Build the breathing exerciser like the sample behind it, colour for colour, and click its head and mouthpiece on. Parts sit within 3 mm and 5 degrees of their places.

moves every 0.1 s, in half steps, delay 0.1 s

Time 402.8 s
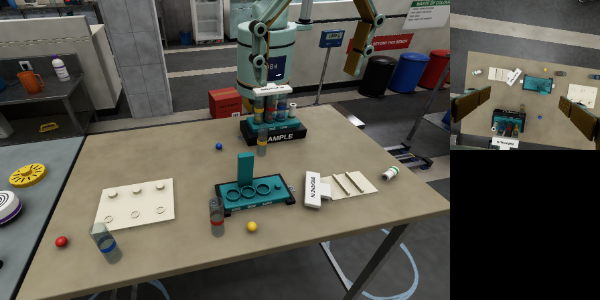C538 R539543366500600500402500479176e546392463

hold
B500496500
B500486500
B500473500
B500460500
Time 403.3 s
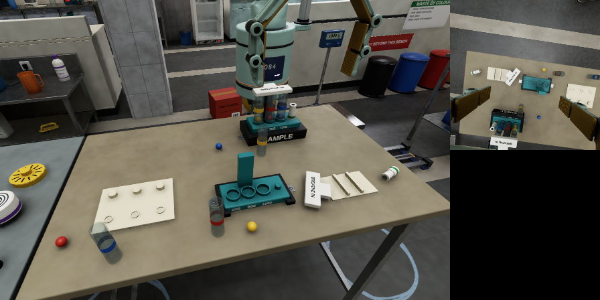C538 R536543365499600500402499479176e544392463

B500450500
B500444500
B499441500
B499442500
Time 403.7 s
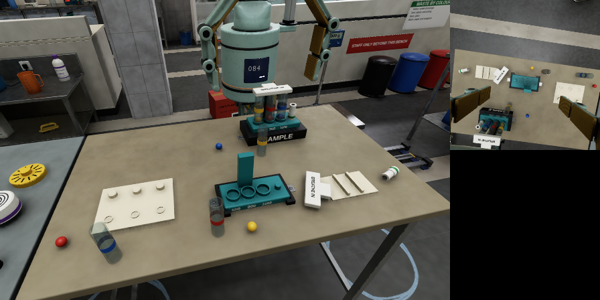C538 R515543360500600500402500479176e524392459

B500446500
B500454500
B500465500
B500478499
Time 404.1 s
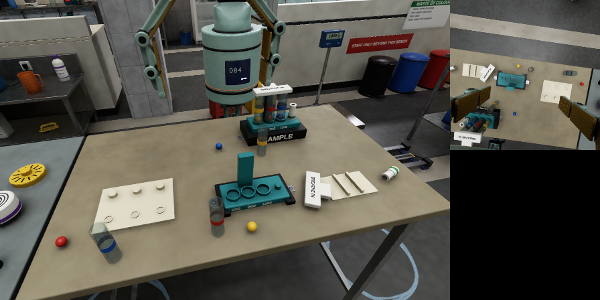C538 R493543356500600500402500479176e501392454

B500491500
hold
hold
hold
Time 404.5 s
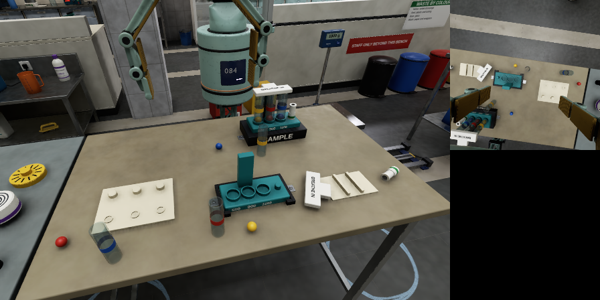C538 R490543355500600500402500479176e495392453

hold
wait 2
R500502500
R500512500e500512500
R500524500e500524500
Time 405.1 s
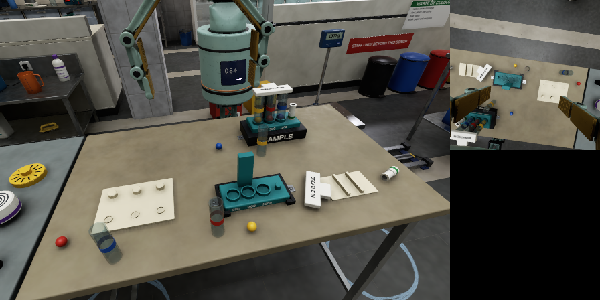C538 R490543355500600500402500479176e496392453

R500536500e500536500
R500544500e500542498
R500552500e500546496
R500552500e500544496
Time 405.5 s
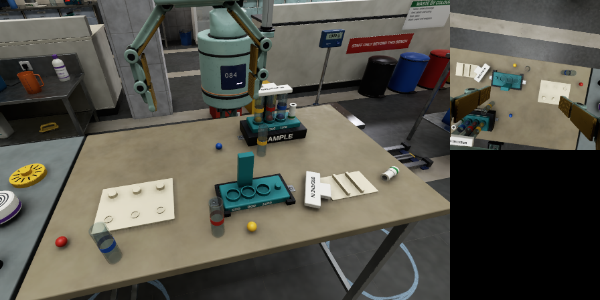C538 R490550355500600500402500479176e496399452

R500542500e500540500
R500538500e500540502
R500540500e500542502
R500542500e500542500
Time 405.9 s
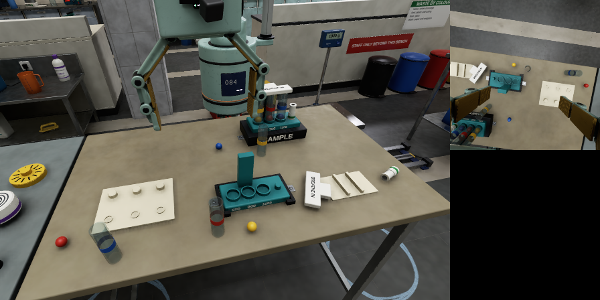C538 R490560355500600500402500479176e496408452

R500542500e500542500
R500542500e500542500
R500542500e500542500
R500540500e500540502
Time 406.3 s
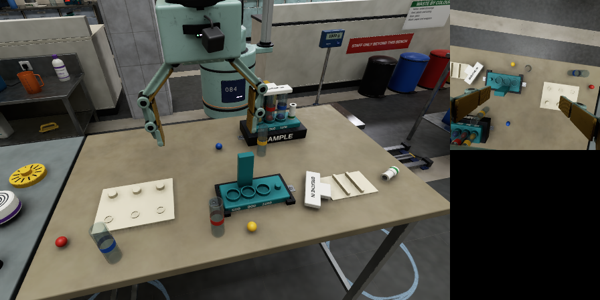C538 R490570355500600500402500479176e496417452

R500540500e500540500
R500540500e500540500
R500540500e500540500
R500540500e500540500
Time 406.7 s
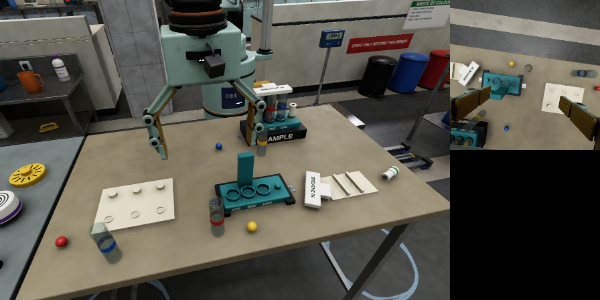C538 R490578355500600500402500479176e496426452

R500534500e500538502
R500524500e500532506
R500510500e500518506
R500502500
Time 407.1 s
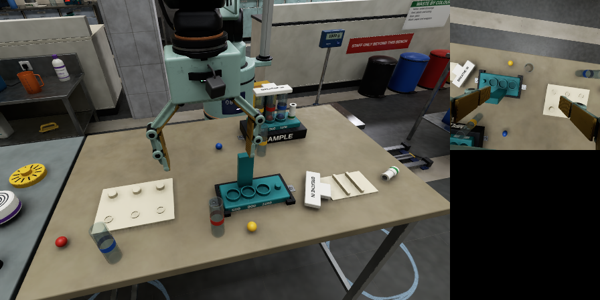C538 R490585355500600500402500479176e496434452

hold
hold
hold
R490484497500500500460
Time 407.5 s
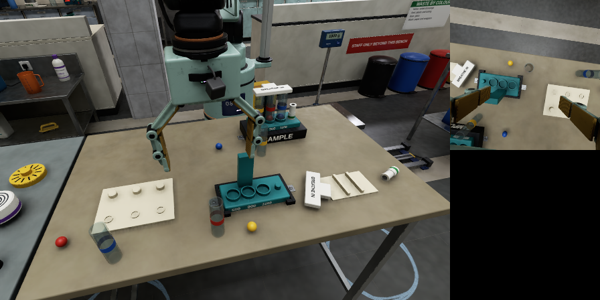C538 R490586355500600500402500479176e496435453

R476468493500500500460
R447462485500500500460
R420472475500500500460
R400486468500500500460
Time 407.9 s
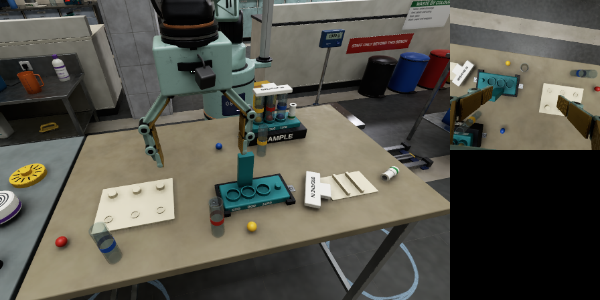C538 R484580354500600500402500479162e493434454

R392496468500500500460
R392504466500500500460
R390510466500500502460
R392514468498500502460
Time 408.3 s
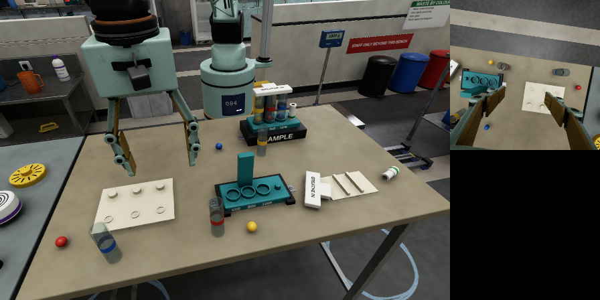C538 R462578347501600500402501479104e481439449

R392518468498500502462
R394524468
R394528466
R394530468
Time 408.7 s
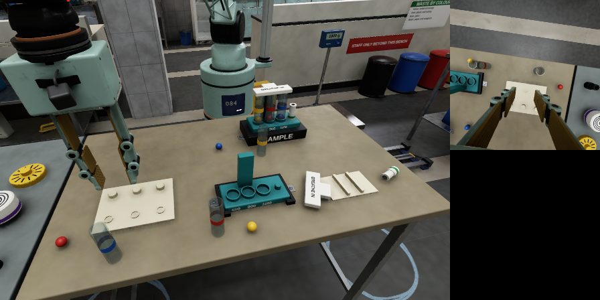C538 R439581340502600501402502478052e468449443

R396534468
R400544468
R404552470
R416560475
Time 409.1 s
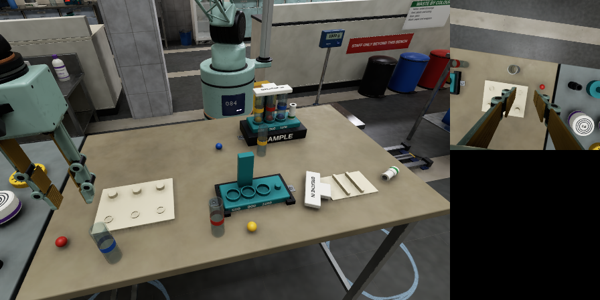C538 R417588333502600501402502478052e455463436

R431562480
R457554486
R479542491
R496522498
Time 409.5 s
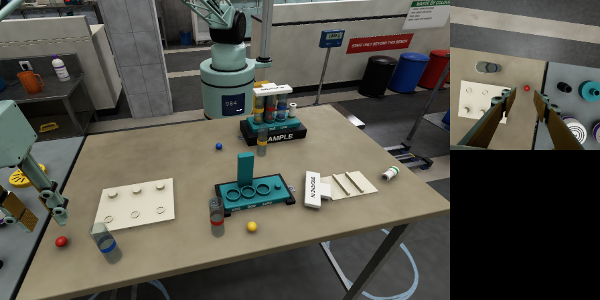C538 R403600329502600501402502478052e446477430

hold
hold
hold
hold
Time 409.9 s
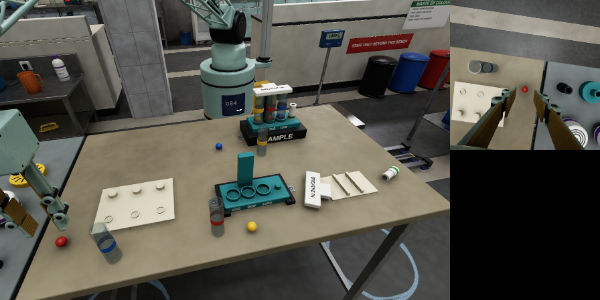C538 R402603329500600500402501478052e446478430

hold
R500520500
R500540500
R500558500
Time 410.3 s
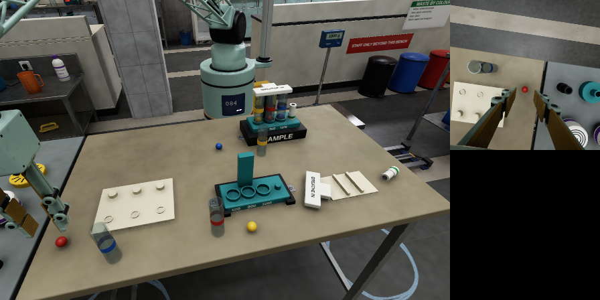C538 R402604329500600500402500478052e446478430

R500560502
R500552502
R500538500
R500516500
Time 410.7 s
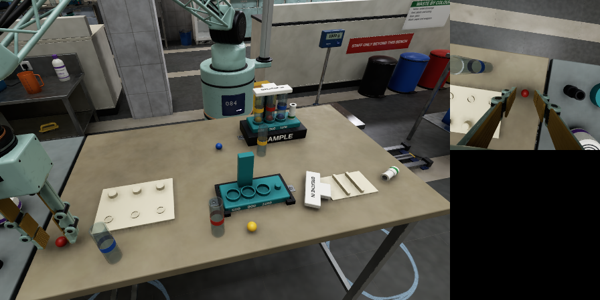C538 R402617329500600501402501478052e445483427

hold
hold
R500500500500500500469
R500500500
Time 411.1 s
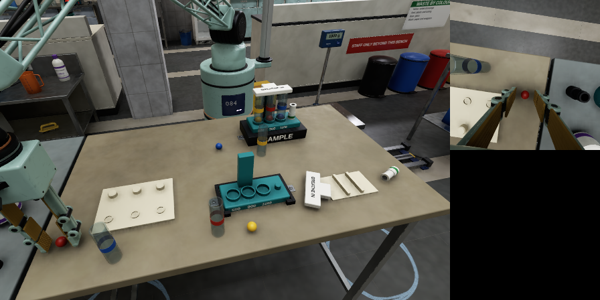C538 R402619329500600500402500479052e445484427

hold
hold
hold
hold
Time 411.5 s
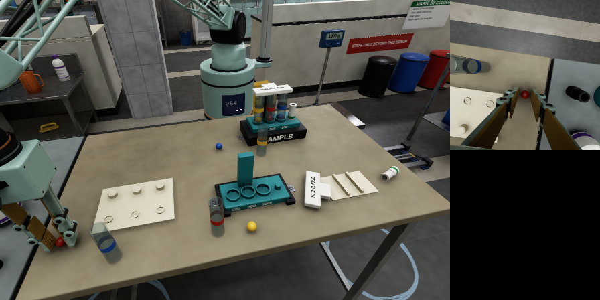C538 R402619329500600500402500478029e445484427

R500500500500500500497
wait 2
R502482500
R506460502
R522436507
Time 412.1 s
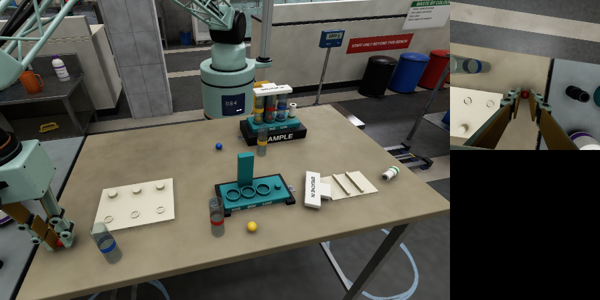C538 R402618329500600500402500479022e445484427

R541426512
R563428518
R577436524
R590448527
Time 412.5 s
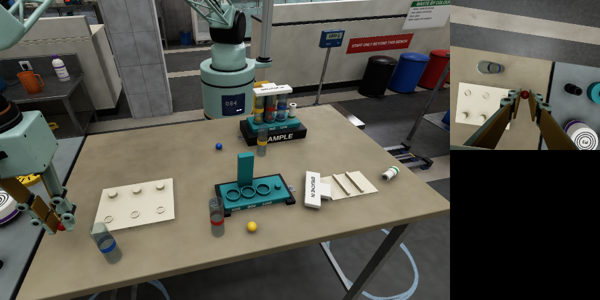C538 R410603331500600499402500479022e451471432

R594456527
R598462528
R598468528
R600470528
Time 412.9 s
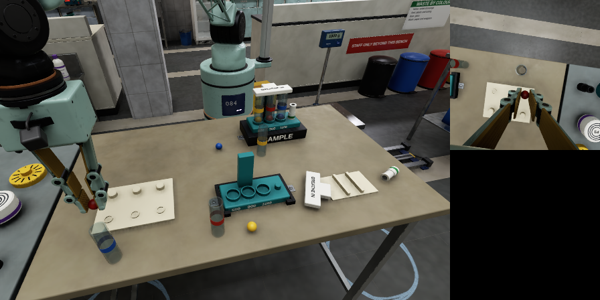C538 R430593337499600499402499479022e463456439

R600474528
R602478528
R602482530502500498500
R602486530
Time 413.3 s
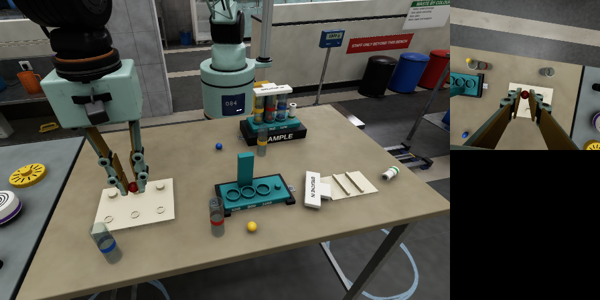C538 R451588343499600499402499479022e475446444

R602486530
R602488528
R604492528
R604494530
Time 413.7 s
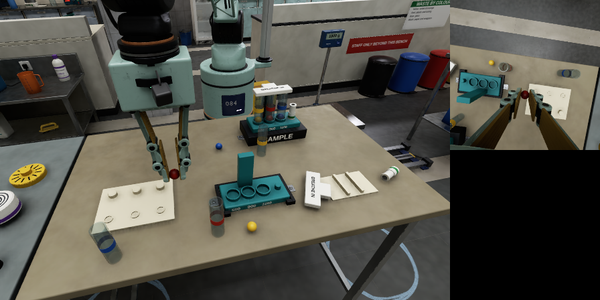C538 R473585350499600499402499479022e488438450

R602498530
R602502530
R602506528
R594512527
